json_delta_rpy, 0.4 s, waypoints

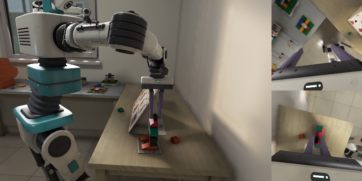R 273 -463 147, -9 -9 -99, -71 70 0, 23. L 436 339 396, 0 0 -100, 0 -100 0, 128. Base. Camera -270 -864 445, 69 67 -27, 70 -72 3

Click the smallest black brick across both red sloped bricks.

{"right": {"position": {"x": 0.3, "y": -0.3, "z": 5.8}, "rotation": {"roll": 0.1, "pitch": 0.0, "yaw": 0.3}, "grip": 0.23}, "left": {"position": {"x": 0.1, "y": -0.3, "z": 0.0}}, "base": {"forward": -0.1, "left": 0.0, "turn_left": 0.0}}
